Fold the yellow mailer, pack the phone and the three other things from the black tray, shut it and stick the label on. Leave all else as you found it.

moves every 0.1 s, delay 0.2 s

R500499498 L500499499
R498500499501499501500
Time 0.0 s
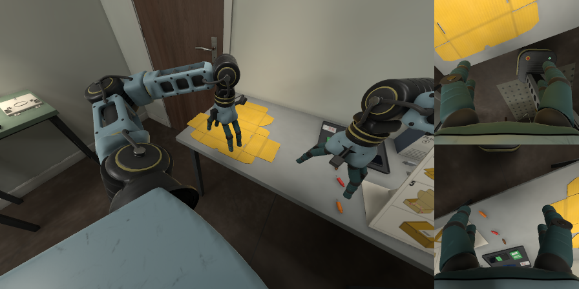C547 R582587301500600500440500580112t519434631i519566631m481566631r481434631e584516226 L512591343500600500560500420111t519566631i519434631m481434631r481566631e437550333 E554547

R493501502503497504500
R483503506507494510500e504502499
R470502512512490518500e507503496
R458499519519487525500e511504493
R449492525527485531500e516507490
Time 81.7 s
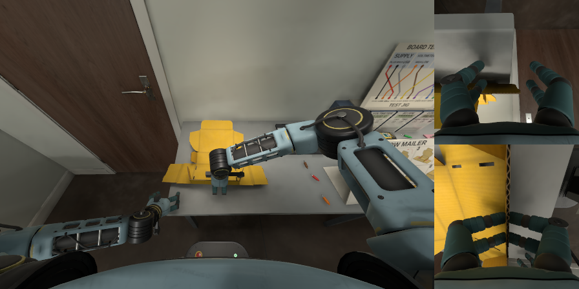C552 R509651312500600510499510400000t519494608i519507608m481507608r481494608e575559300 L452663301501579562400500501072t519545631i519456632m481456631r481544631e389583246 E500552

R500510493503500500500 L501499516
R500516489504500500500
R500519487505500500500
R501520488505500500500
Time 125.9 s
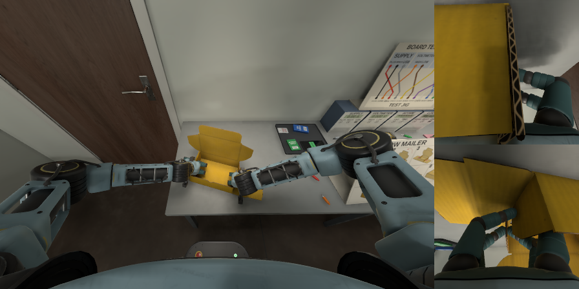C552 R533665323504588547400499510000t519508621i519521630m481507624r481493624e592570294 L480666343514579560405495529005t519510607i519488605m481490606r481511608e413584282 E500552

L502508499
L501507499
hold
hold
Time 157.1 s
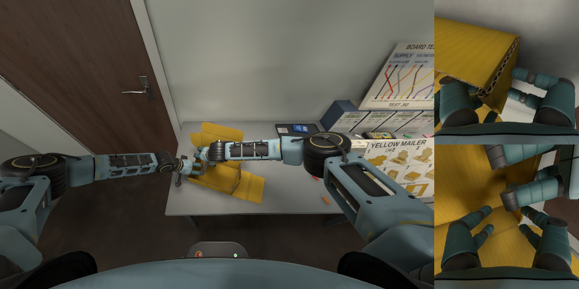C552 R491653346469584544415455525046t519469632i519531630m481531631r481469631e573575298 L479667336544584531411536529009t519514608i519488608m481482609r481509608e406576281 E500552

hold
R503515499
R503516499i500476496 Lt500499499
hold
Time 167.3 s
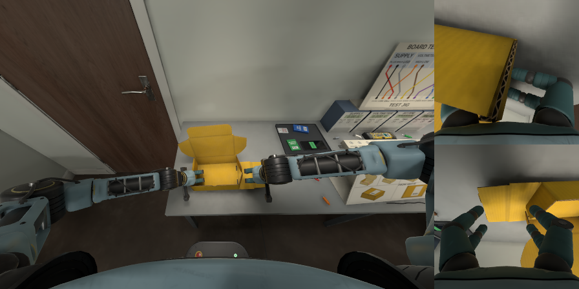C552 R550641314503593537400504499073t519456631i519544631m481544631r481456631e615555281 L480669325532584543407537497004t519512608i519491607m481487609r481507608e403587270 E500552

hold
hold
L499499498
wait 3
Rr500499500
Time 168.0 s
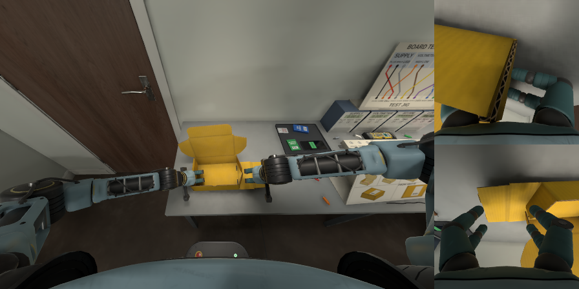C552 R550641314503593537400504499073t519456631i519544631m481544631r481456631e615555281 L480669325533584543407537498004t519512607i519491607m481487609r481507608e403587269 E500552

Rt500497501i500504501m500504501r500496501
Rt500490501i500510501m500511501r500489501
Rt500486501i500517500m500517501r500483501
Rt500485500i500518499m500518500r500482500
Rt500487499m500513499r500487499
hold
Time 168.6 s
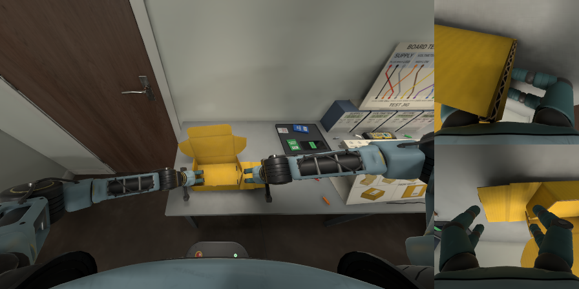C552 R550641314503593537400504499096t519444632i519556632m481557632r481444632e615555281 L480669325533584543407537498004t519512607i519491607m481487609r481507608e403587269 E500552

hold
hold
R500499499t500506500i500494500m500494500r500506500 L500499499t500496497i500505497m500507496r500492493
R500498499t500512500i500488500m500488500r500512500 L500498498t500499499i500502499m500502499r500497498
R500498498i500488500 L499497498t500501500i500499500m500499500r500501500
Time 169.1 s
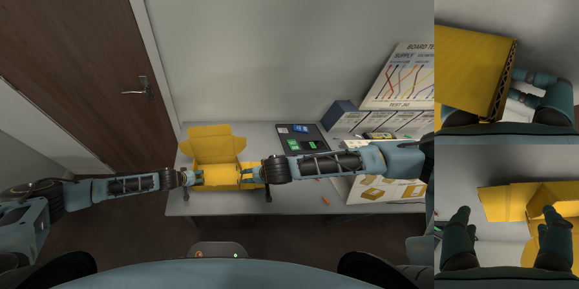C552 R550641314503593537400504499112t519434631i519566631m481566631r481434631e615555281 L480669325533584543407537498004t519512607i519491607m481487609r481507608e403587270 E500552

R500497498t500510499i500489499m500490499r500511499 L499494497t500503500i500497500m500497500r500503500
Rt500511499i500489499m500490499r500511499 L500476494t500505500i500495499m500496499r500505500
R502499497501500500500t500502500i500499500m500499500r500501500 L501457490500501501500t500512501i500486500m500489499r500517500
R512511490503499501500t500508501i500488501m500488501r500512501 L505447487499509508500t500513501i500485500m500489499r500515500
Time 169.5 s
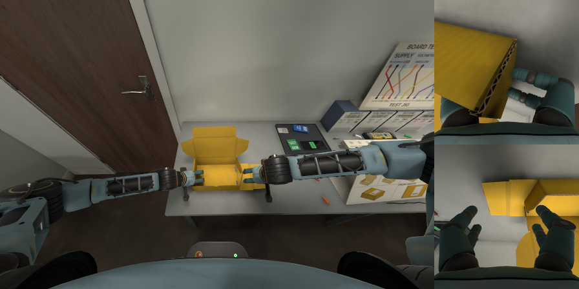C552 R550640314503593537400504499085t519450631i519551631m481552631r481449631e615555280 L480666324533584543407537498011t519516608i519488608m481483610r481510609e401586269 E500552

R522525483506498502500t500504500i500496500m500495500r500504500e522521472 L509449485499519516500t500507501i500490501m500494499r500511500
R527537476509498503500t500508500i500488500m500489500r500512500e526532461 L513460484498529524500t500501501i500496501m500499500e511475530
R526543473512498503500t500516498i500476497m500477497r500524497e523538458 L515471484498534528500
R517546471517498502500t500499500i500501500m500501500r500499500e513540466 L516478484497537530500i500500501
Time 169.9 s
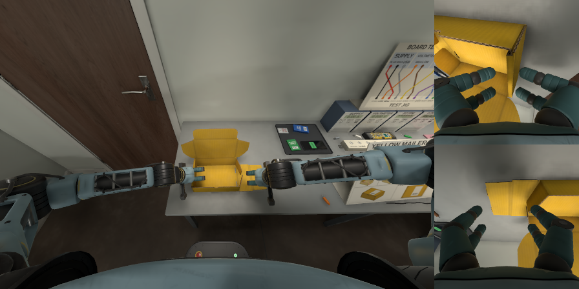C552 R554645311501591541400503497072t519456631i519544631m481544632r481456632e621560274 L482651321529588539404527509032t519525609i519476608m481475609r481524609e400578273 E500552

R508545470519499502500i500507500r500493500 L516483485497538530500
R500532477515499501500m500512500 L517486485496540528500
L518489485496542524500
L521494486494544519500
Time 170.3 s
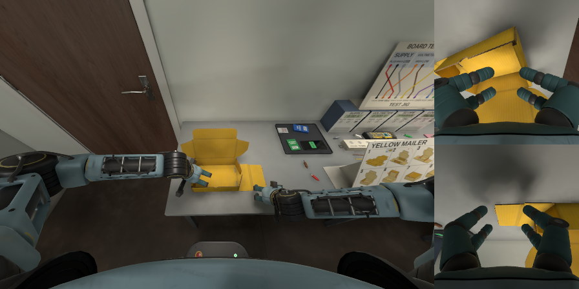C552 R559661302499582558400501496069t519456631i519542631m481542632r481458631e623573265 L487643315510596527416494554032t519525609i519476609m481475609r481524609e409572285 E500552

R499501498 L523498487492545514500
L525502488490545510500
L524507488489544508500
L521521491490538505500
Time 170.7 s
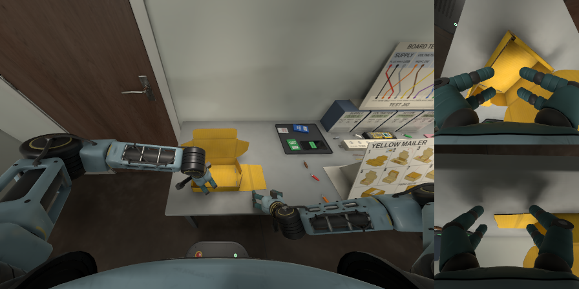C552 R559662300498580560400501496072t519456631i519544631m481545631r481456631e622574265 L495642310502599516456487589032t519525609i519476609m481475609r481524609e420569293 E500552

L516533494492530504500
L509530497495518502500
L504517499
R500499500501500500500
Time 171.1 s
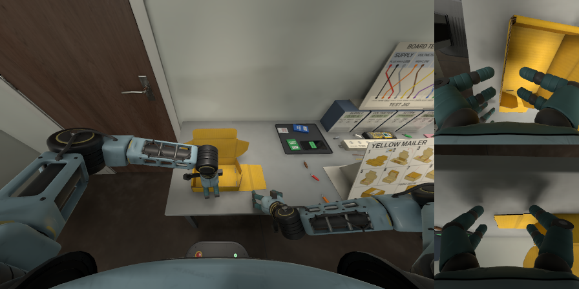C552 R559662300498580560400501496072t519456631i519544631m481545631r481456631e622574265 L500650308500600505491495600032t519525609i519476609m481475609r481524609e429572295 E500552

hold
hold
R499500499
R498500498 L498506499t500495500i500505500m500505500r500495500
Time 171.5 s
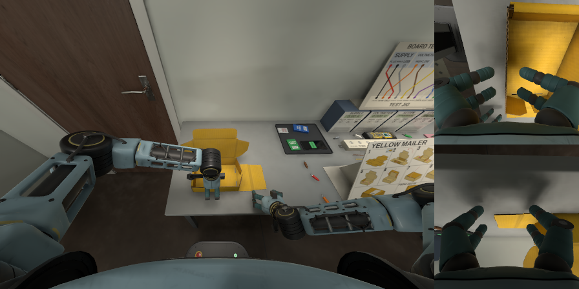C552 R559662301498580560400501496072t519456631i519544631m481545631r481456631e622574264 L501652308500600504496496600032t519525609i519476609m481475609r481524609e430572295 E500552

R496502498501501500500 L498517500499500500500
R496502498502501500500 L498528500498501500500t500495500i500505500m500505500e506510498
R496501498 L498533500497501499500t500495500i500505500m500505500r500495500
L498528500t500495500i500505500m500505500r500495500
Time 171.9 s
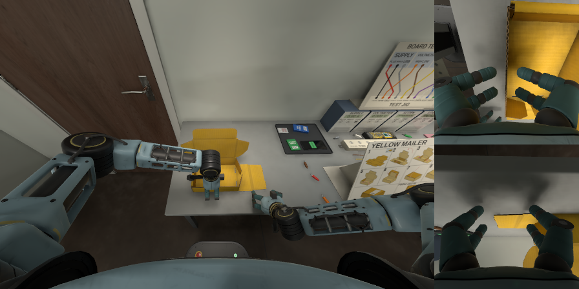C552 R558663300498579561400501497072t519456631i519544631m481545631r481456631e621575265 L501659308500600502496497600022t519520609i519481609m481480609r481520609e431574295 E500552

Lt500495500i500505500m500505500
L499506499500500500500t500495500i500505500m500505500r500495500
L499501499500500500500t500495500i500505500m500505500r500495501
Lt500495500i500505500m500505500
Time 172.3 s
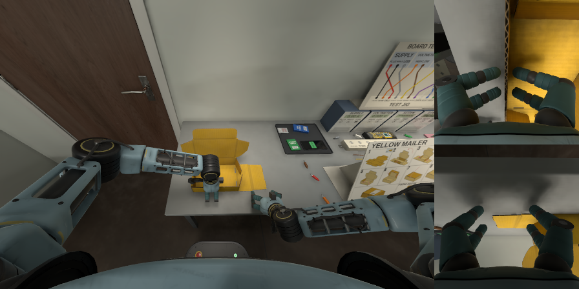C552 R558663300498579562400501497072t519456631i519544631m481545631r481456631e621576265 L501664308500600501496499600012t519514609i519485609m481485609r481515609e432577294 E500552

Lt500495500i500505500m500505500r500495500
Lt500495500i500505500m500505500r500495500
Lt500495500i500505500m500505500r500495500
Lt500500499i500501500m500503500r500495500
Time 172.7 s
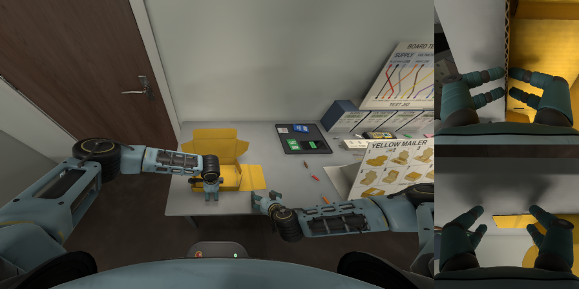C552 R558663300498579562400501497072t519456631i519544631m481545631r481456631e621576265 L501665308500600501496499600001t519508610i519491609m481491609r481510609e432577294 E500552

Lt500498498i500503498m500503498r500497498
Lt500493494i500509492m500509492r500492493
Lt500489491i500515487m500514487r500487487
Lt500489491i500515486m500515486r500486486
Lr500487488
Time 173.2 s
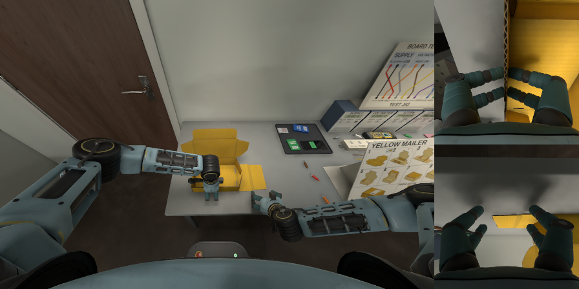C552 R558663300498579562400501497072t519456631i519544631m481545631r481456631e621576265 L500665308500600501496499600000t519506608i519493608m481493608r481507608e432577294 E500552

L499498500t500491493i500514488m500514488
L499490502498500500500
L499482506496500500500
L499476509494500499500
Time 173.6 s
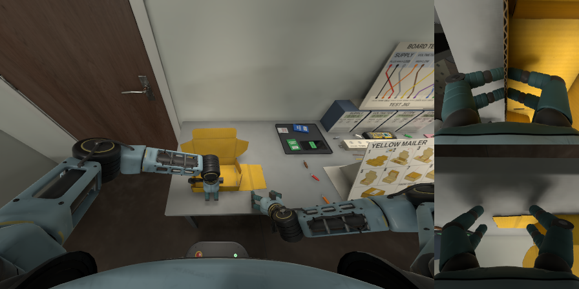C552 R558663300498579562400501497072t519456631i519544631m481545631r481456631e621576265 L500664308500600500496500600000t519506608i519493608m481493608r481506608e432577294 E500552

L499475512494500499500
L499475512494500500500
R500500501 L499476512494500500500
R500500510 L499483508
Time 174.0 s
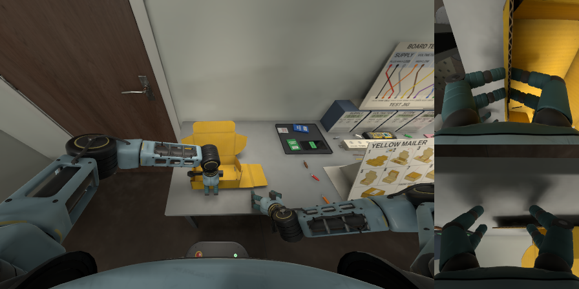C552 R558663300498579562400501497072t519456631i519544631m481545631r481456631e621576265 L500656312501600493496507600000t519506608i519494607m481494607r481507608e431574295 E500552

R499500520 L500491504
R498500528
R498500529 L499500499
R498499521 L499505496502500500500
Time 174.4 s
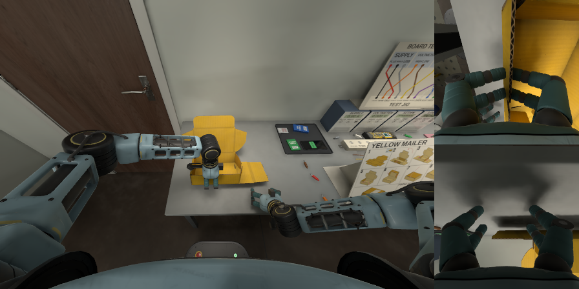C552 R557663307498579562400501497073t519456631i519544631m481545631r481456631e620575267 L500652314501599489496511599000t519506608i519494607m481494607r481507608e432572295 E500552

L499512491504500500500
L500516488505500500500
L500518486505500500500m500512490r500486487
L500520488505500500500
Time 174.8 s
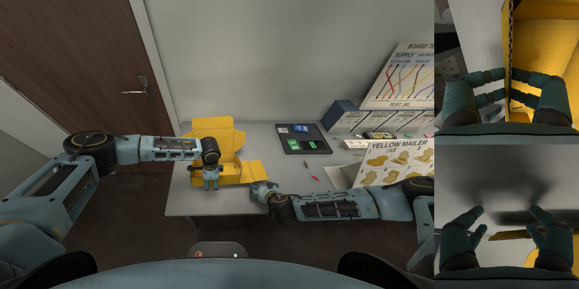C552 R557663311498579562400501497073t519456631i519544631m481544631r481456631e619575268 L500655312501600493496507600000t519506608i519493608m481495607r481507608e431573295 E500552

R499498500499500501500 L499521490505501500500
R497491505494500503500 L500521491505501501500
R494482509488500505500e505478506 L499520492504501501500t500491492i500515486m500511492r500486490
R492475514483499508500m500501500 L499515494503501501500
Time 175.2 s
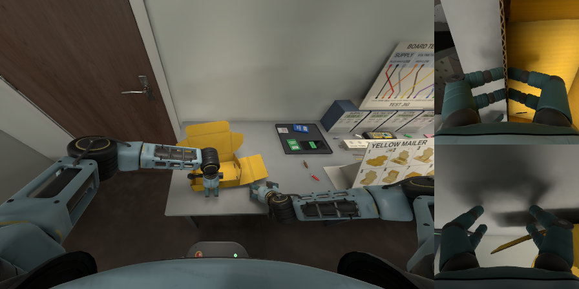C552 R557662312497581559400499496073t519456631i519544631m481544631r481456631e620574268 L501662309501600499495501600000t519505608i519492610m481495606r481508606e431577294 E500552

R491474517480499511500m500502500 Lt500492493m500510494
R491476520479498512500
R490479522479498513500m500504500
R488481523479497514500 L500502497497502500500t500493495m500509492r500483487
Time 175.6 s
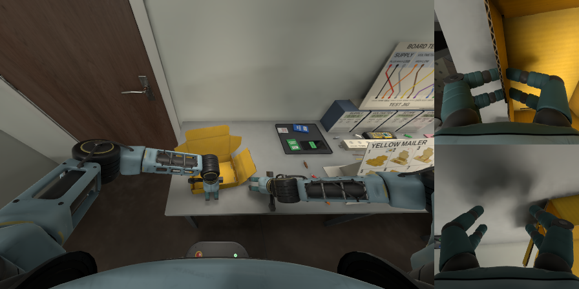C552 R554655316487591539401487496073t519455631i519544631m481543631r481456631e621565270 L500665309500600501494499600000t519504607i519491608m481497607r481510609e432578293 E500552

R485481523480497515500m500504500 L500502498495503500500e505498502
R482482521480496515500 L500501500495503500500m500509491r500482486
R479482518482495515500
R476486513488496513500m500499500 Li500517485m500511490r500484487
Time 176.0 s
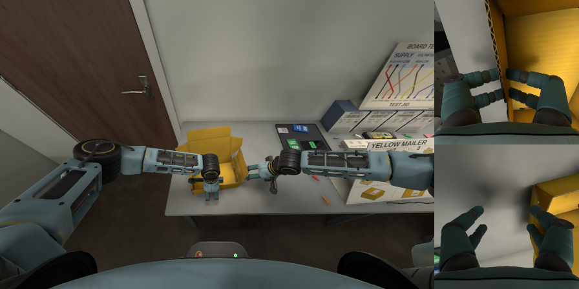C552 R550649323470594516404471497072t519455631i519544631m481546631r481456631e619559275 L500665308500600497495503600000t519504607i519491608m481495608r481508608e433578294 E500552

R475490507494498510500
R476496502i500502500
R477500500i500503500
R478504499500500501500
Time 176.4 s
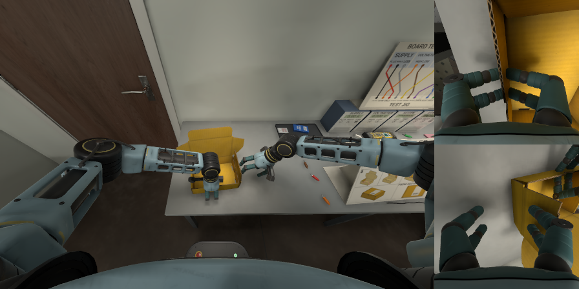C552 R541646326460591508408460497071t519455631i519543631m481545631r481456631e616559279 L500665308500600496496504600000t519504607i519492608m481495608r481508608e433577294 E500552

R478507499i500504500
R479511499i500506500
R482513499i500507499
R487511499i500508499
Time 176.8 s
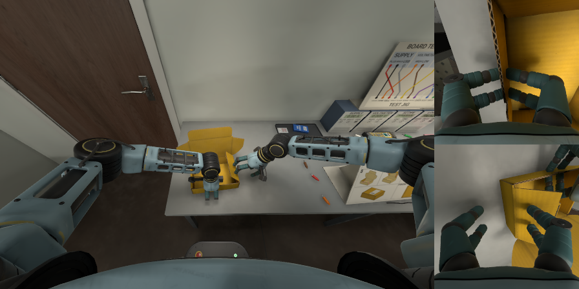C552 R535649326459591507409460497069t519455631i519541631m481545631r481456631e612561283 L500665308500600496496504600000t519504607i519492608m481495608r481508608e433577294 E500552

Ri500507499
Ri500506500 Lt500494496m500511489
Ri500504500
hold
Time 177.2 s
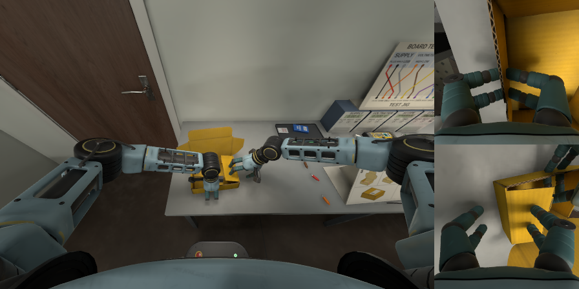C552 R532651326459591507409459497076t519455631i519548631m481545631r481456631e609562284 L500665308500600496496504600000t519504607i519492608m481495608r481508608e433577294 E500552

Ri500501500
R495501505501497500500t500505492i500495496m500495493r500504492e493499506
R486502515502492500500i500494496
R481505519502490499500t500505491i500492492m500494491r500505491
R482508514t500505492i500492492m500495492r500505492
R486510505t500506493i500493492m500494493r500506493
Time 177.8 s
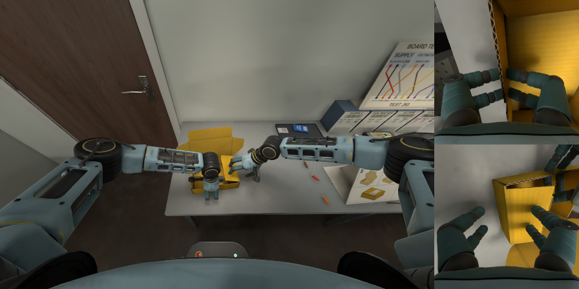C552 R530651328459591506409459492068t519460625i519544627m481541626r481459625e605563288 L500665309500600496496504600000t519504607i519492608m481495608r481508608e433577294 E500552

R489511500501499499500t500506494i500493493m500494493r500506493
R491512499501500497500t500507494i500493494m500494494r500507494
R492513499501500495500t500506495i500492494m500494494r500507494
R494514499502500490500t500505496i500493495m500495495
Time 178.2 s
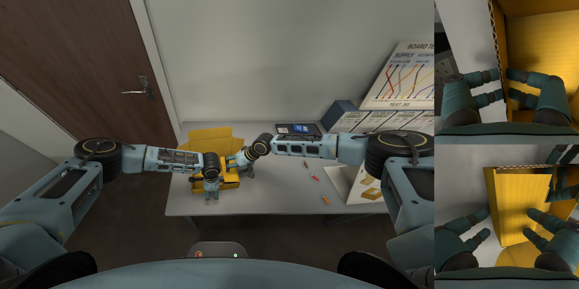C552 R525655331459591505409460487053t519467616i519536618m481534618r481466617e601566290 L501665308500600496496504600000t519504607i519492608m481495608r481508608e433577294 E500552

R496516499502500485500t500503497i500495495m500496496r500504496
R499516500503500483500t500499500i500496496m500497497r500503497
R500514500503500486500i500501500m500497497r500503497e475497512
R502512500502500489500i500502502m500497498r500501500
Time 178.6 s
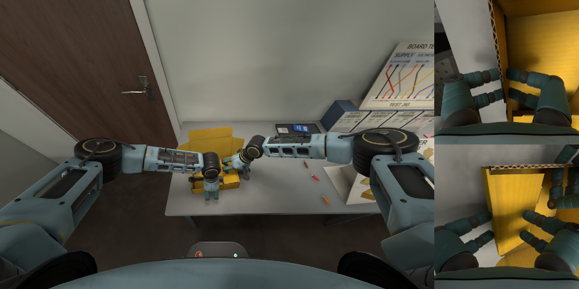C552 R524660331470595506405471486039t519473611i519528613m481528612r481472612e593566294 L501665308500600496496504600000t519504607i519492608m481495608r481508608e433577294 E500552

R504511500502500491500t500499501m500497499r500499501 Lt500494497i500517484
R504510500501500493500m500496499
R505508500501500494500
R505506500501500495500t500503499i500496499m500497499r500504499
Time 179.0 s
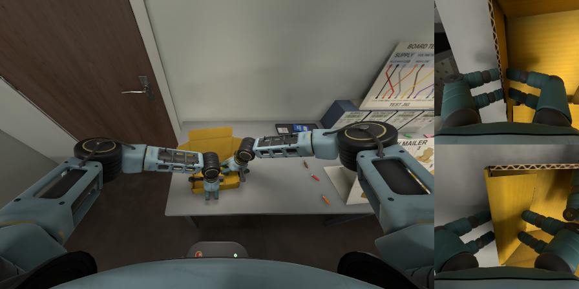C552 R525664331483598508402484486041t519472613i519529613m481525610r481473611e588565296 L501665308500600496496504600000t519504607i519492608m481495608r481508608e433577294 E500552

R505505500501500496500t500504498i500494497m500497498r500506497
R504504500501500497500i500493497
R504503500500501497500t500502498m500497498
R504502500t500502498i500495497m500496499r500502498
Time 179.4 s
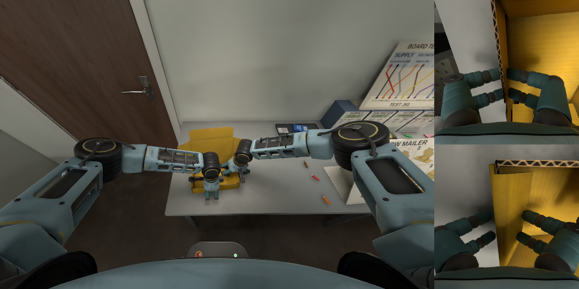C552 R527666331489599509402490485036t519475611i519527612m481522608r481478609e587566296 L501665308500600496496504600000t519505608i519492608m481495608r481508608e434577294 E500552

R504501500500500498500m500496499
R503501500500500498500t500502498i500496497m500496499r500502498
R503500500t500503498i500495497m500494499r500504499 L499501499
Rt500503498i500495497m500493499r500505499
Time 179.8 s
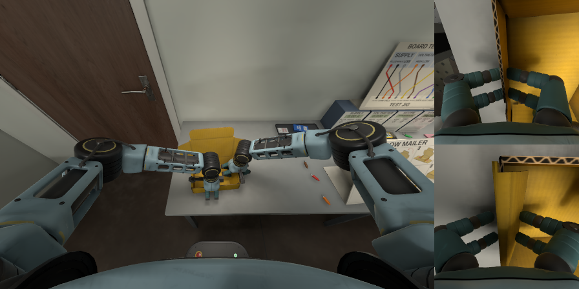C552 R528667331491599509401493486031t519477609i519524610m481519607r481480608e586566297 L501665308500600496496504600000t519505608i519492608m481495608r481507608e434577294 E500552

R501500500499500500500t500503499i500495497m500493499r500505499
Rt500503499i500495497m500493498r500505499
R501500500499500500500t500503499i500495497m500493497r500505498
Rt500503499m500492497r500506498
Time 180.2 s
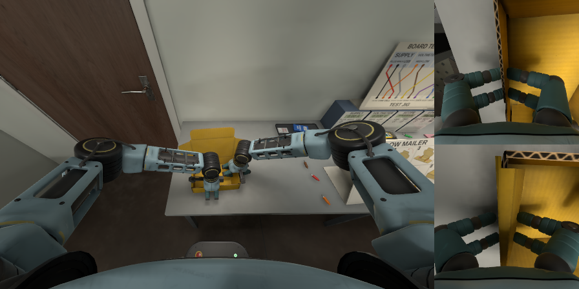C552 R528667331492599509401493486024t519480607i519520608m481516608r481483607e585566297 L501665308500600496496504600000t519505608i519492608m481494608r481507608e434577294 E500552

Rt500502499i500495497m500492496r500506497
Rt500502499i500495497m500492496r500507497
Ri500494497m500492495r500507496
Rt500502498m500491495r500508496
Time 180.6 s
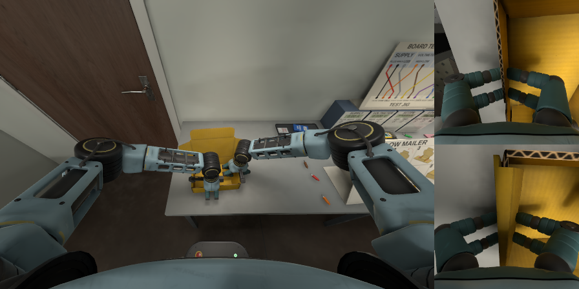C552 R528667331492599508401494486018t519483607i519517607m481515607r481483607e585566297 L501665308500600496496504600000t519505608i519492608m481495608r481507608e434577294 E500552

Rt500502498i500494496r500508495
Ri500493496m500490494r500509495
Rt500503498r500510494
Rt500503497i500493495m500489493
R503499498499501502500i500492495r500511493
R504499497499503504500t500503497m500488493
R506498496499504506500t500504497i500491494m500488492r500512492
R506498496499504506500t500504496m500487491
